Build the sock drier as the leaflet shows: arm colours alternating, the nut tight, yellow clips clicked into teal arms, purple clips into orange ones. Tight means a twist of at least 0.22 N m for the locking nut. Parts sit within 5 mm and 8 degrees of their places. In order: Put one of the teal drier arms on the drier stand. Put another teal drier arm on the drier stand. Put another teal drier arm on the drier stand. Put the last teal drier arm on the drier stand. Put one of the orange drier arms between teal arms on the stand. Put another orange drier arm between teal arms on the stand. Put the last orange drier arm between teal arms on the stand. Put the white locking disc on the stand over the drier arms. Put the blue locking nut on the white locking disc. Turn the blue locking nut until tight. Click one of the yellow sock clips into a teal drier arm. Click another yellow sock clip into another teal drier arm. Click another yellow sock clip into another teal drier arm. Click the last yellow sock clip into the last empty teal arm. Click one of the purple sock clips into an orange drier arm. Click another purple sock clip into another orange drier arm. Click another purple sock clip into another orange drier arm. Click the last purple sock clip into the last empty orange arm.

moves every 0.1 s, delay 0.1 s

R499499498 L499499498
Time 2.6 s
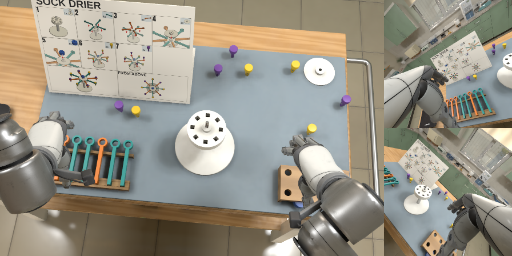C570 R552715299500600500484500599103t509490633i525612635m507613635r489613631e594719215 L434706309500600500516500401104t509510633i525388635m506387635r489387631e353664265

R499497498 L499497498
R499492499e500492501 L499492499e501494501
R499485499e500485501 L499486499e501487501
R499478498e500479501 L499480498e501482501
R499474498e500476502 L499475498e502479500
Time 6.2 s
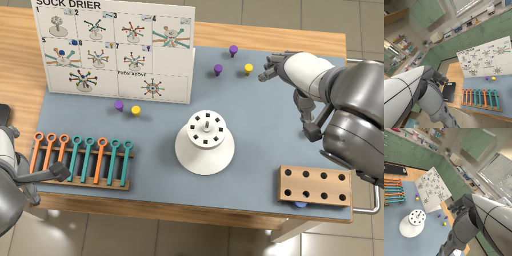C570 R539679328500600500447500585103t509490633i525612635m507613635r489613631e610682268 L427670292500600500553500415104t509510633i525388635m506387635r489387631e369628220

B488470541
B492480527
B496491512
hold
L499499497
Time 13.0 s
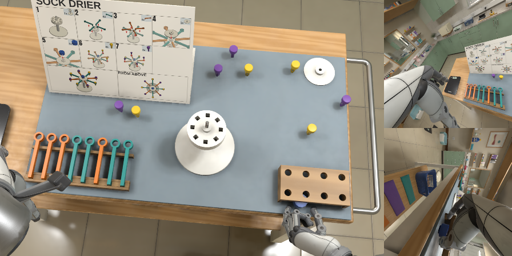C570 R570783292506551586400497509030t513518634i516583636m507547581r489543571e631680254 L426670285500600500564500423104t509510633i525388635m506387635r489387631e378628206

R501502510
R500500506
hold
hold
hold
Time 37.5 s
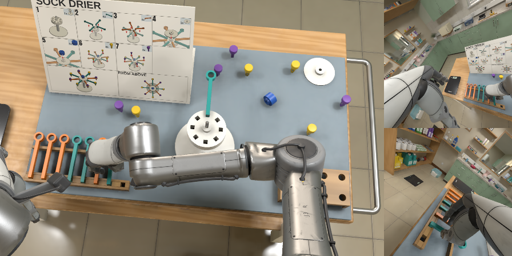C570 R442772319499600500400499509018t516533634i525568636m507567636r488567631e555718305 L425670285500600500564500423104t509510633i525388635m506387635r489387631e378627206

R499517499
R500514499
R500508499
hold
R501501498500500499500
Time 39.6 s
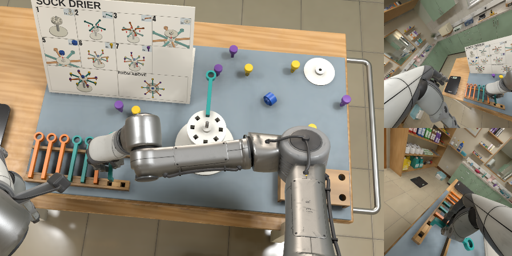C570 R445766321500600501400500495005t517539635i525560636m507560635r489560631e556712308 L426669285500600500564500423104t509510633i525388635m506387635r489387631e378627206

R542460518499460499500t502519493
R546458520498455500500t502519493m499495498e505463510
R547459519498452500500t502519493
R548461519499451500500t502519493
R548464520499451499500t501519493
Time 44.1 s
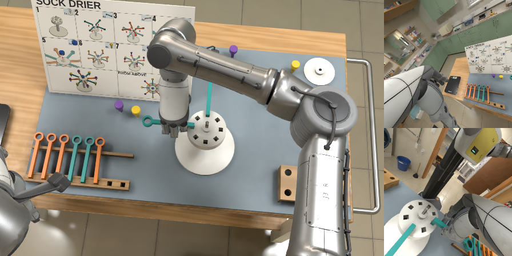C570 R489744340498600499493499400005t516538635i525559636m506560635r489559631e558683317 L426670285500600500564500423104t509510633i525388635m506387635r489387631e378627206

R500500498t499519494m500496498
R500503498500501500500t499519493
R500505498t499519493
R500505498t499519493
R500504498t499519494
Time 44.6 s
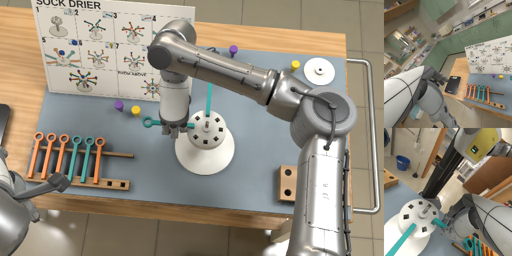C570 R490745340498600499492499400005t516538635i525559636m507560635r489559631e558684316 L426670285500600500564500423104t509510633i525388635m506387635r489387631e378627206

Rt499519494
Rt499519494
R500499498t499519493
Rt499519493i498489496
Rt499519493
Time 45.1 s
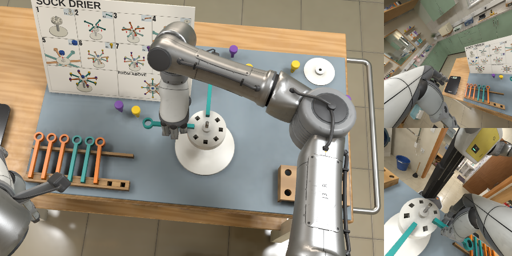C570 R489747340498600499492499400005t516538635i525559636m507560635r489559631e558684316 L426670285500600500564500423104t509510633i525388635m506387635r489387631e378627206

Rt499515496i498492497m500497499
Rt499505499i499497499m500499500r500499500
Rt500499500i500501500m500501500r500501500
hold
Ri500501500m500501500r500501500
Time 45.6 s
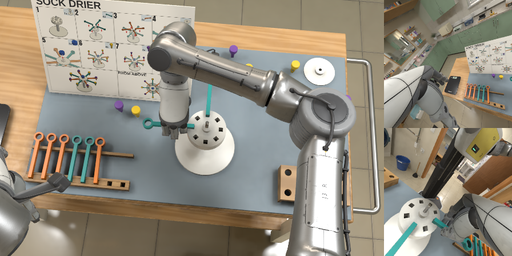C570 R489747340498600499492499400007t516536635i525559636m507560636r489560632e558684316 L426670285500600500564500423104t509510633i525388635m506387635r489387631e378627206

Rt500500499i500501500m500501500r500502500
Rt500498500i500503500m500503500r500504500
Rt499494499i500508499m500506499r500507500
Rt499496500m500506500
Rt500499500i500504500
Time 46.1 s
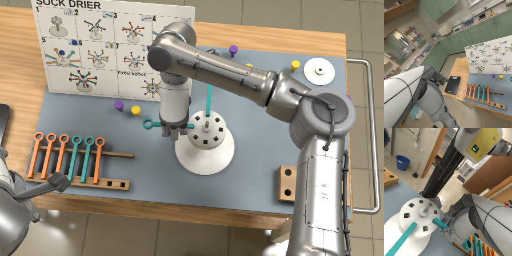C570 R489747340498600499492499400013t516534635i525563636m507564635r489564632e558685316 L426670285500600500564500423104t509510633i525388635m506387635r489387631e378627206

R500497498t500502500
R500491498
R499484498501501500500
R492481496501505500500r499500500
R483483493500512500500
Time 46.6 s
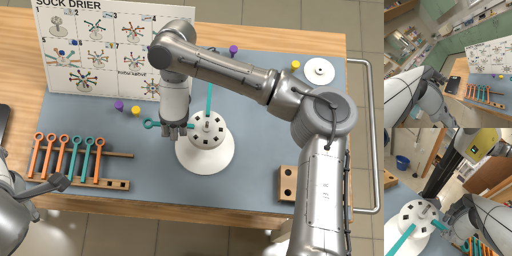C570 R489744340498600499492499400018t516533634i525567636m507568636r489568632e559683316 L426670285500600500564500423104t509510633i525388635m506387635r489387631e378627206

R470489490500521500500
R458496486500528500500e492500502
R449503483500535500500e492505501
R443507482500540500500e492510500
R441511481500542500500e490512500
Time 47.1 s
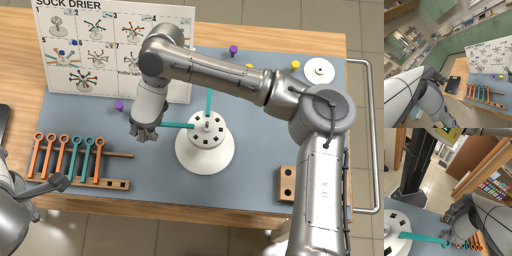C570 R472740335499600501452500412018t516533634i525567636m507568636r488568632e557682317 L425670285500600500564500423104t509510633i525388635m506387635r489387631e378627206

R441513480500542501500e486512501
R442516481501541501500
R443520481501539502500
R446527482501537502500
R452535483501533502500
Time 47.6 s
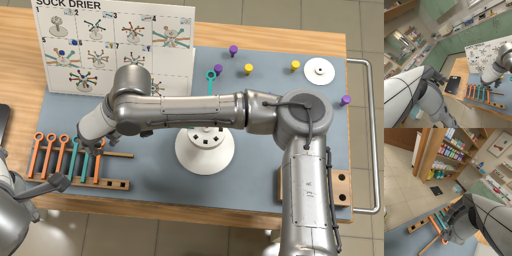C570 R441748326502600500405502469018t516533634i525567636m507568636r488568632e548689317 L426669285500600500564500423104t509510633i525388635m506387635r489387631e378627206

R464541486501524502500
R477543490501516502500
R489535494502509502500
R497525497
R500513498
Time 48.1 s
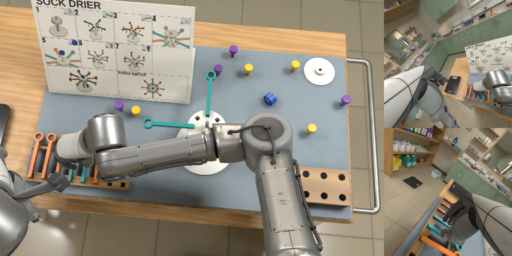C570 R424768320501600499400501509018t516533634i525567636m507568636r488568632e537707312 L425670285500600500564500423104t509510633i525388635m506387635r489387631e378627206

hold
hold
R500499498500500500500
hold
hold
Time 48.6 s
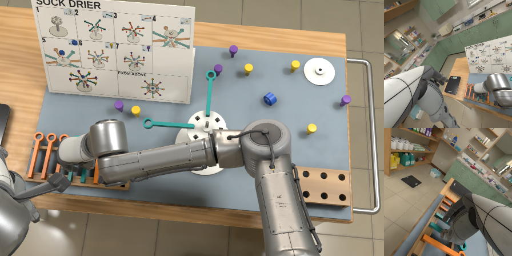C570 R424772320500600500400500509018t516533634i525567636m507568636r488568632e537710311 L425670285500600500564500423104t509510633i525388635m506387635r489387631e378627206

R500507500
R500515501
R500518500
R501514499
R501508498501501500500
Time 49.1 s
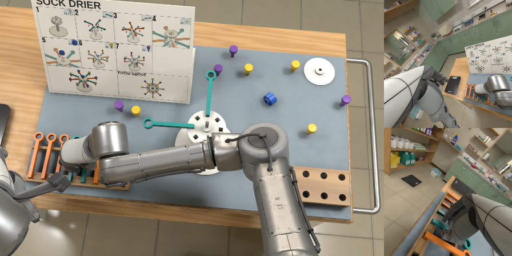C570 R424778321500600500400500509018t516533634i525567636m507568636r488568632e536712310 L425670285500600500564500423104t509510633i525388635m506387635r489387631e378627206

R500502499
hold
hold
R499503499t500502500i499497500m500498500r500497500
R499505499t501506500i499494500m500495500r500494500
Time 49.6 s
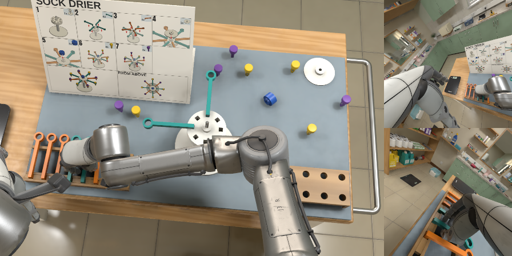C570 R424779321499600500400499510017t516533634i525567636m507567635r488568632e536714309 L426669285500600500564500423104t509510633i525388635m506387635r489387631e378627206

R500505499i500493500
Rt501505500i500493500m500497501r500494499
Rt500500499i500493500m500496501r500498499
R502504499t500500499i500498499m500496500
R502497499m500495500
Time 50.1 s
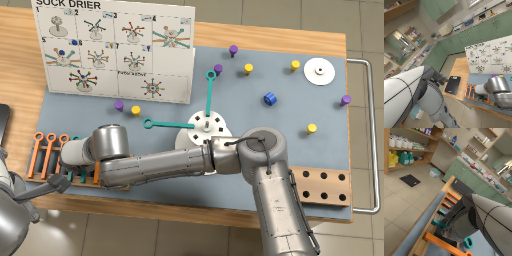C570 R423779321499600501400499510007t516536635i525559637m507560635r488561631e535714309 L426670285500600500564500423104t509510633i525388635m506387635r489387631e378627206

R501486499t501508499i499494498m500501500
R500475498t502515496i498491497m500500499r500499500
R501469498t502520493i498488496m499498497
R503459498t502519493i498488495m499495497r500498499
R505449499500502499500t502518494
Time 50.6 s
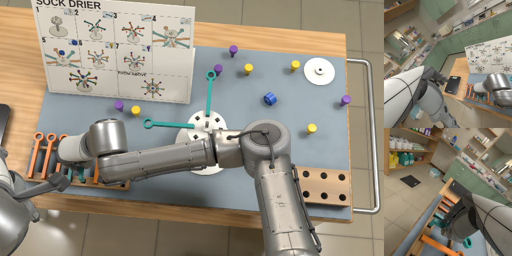C570 R424769321500600501400500510005t516538634i525558636m507561635r488561631e537710311 L426670285500600500564500423104t509510633i525388635m506387635r489387631e378627206

R510442500500505499500t502518494r501497499
R518439502499508500500t502518494r501498499
R531445504499513500500t502518494
R543454506500518499500t502518494
R555470508500523499500t502518494
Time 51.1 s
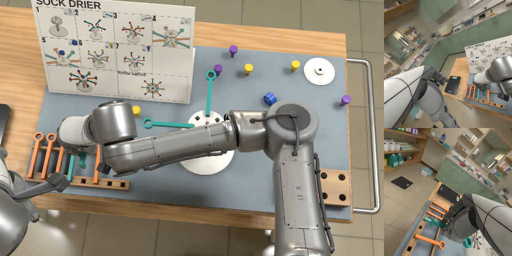C570 R434740323500600500403500526005t516538634i526558636m506560635r489561631e546696316 L425670285500600500564500423104t509510633i525388635m506387635r489387631e378627206

R561483509500526500500t502518494e549484493
R564489509500528499500t502518494e552486489
R564491509499528499500t502518494e550485486
R564492509499528499500t502518494e547481484
R564492509500528499500t502518494e546476482
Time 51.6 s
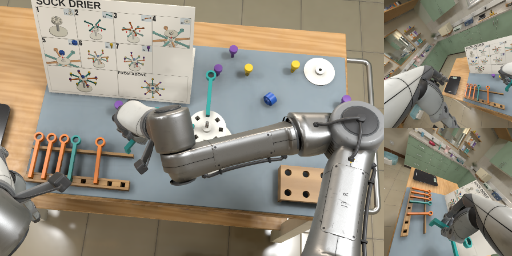C570 R467732328499600500427499568005t516538634i526558636m506560635r489561631e573687311 L426669285500600500564500423104t509510633i525388635m506387635r489387631e378627206

R565491509500528499500t502518494e543472480
R565492510500529499500t502518494e539467479
R565492510500529498500t502518494
R565493509500528498500t502518494
R562500508500526499500t502518494
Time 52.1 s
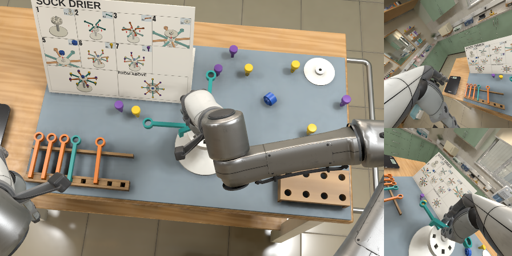C570 R502728334500600500470500595005t516538634i526558636m506560635r489561631e597670299 L426669285500600500564500423104t509510633i525388635m506387635r489387631e378627206

R555509508500524499500t502518494
R540521506500518499500t502518494
R523529503500510499500t502518494
R510527501500505499500t502518494
R504520499t502518494
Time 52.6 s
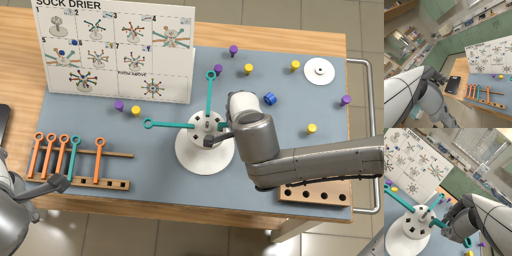C570 R523737337500600499501501600005t516538634i526558636m506560635r489561631e605658291 L426669285500600500564500423104t509510633i525388635m506387635r489387631e378627206

R501510498t502518494
Rt502518494m500496499
R500499497t502518494
Rt502518494m500496498
Rt502518494
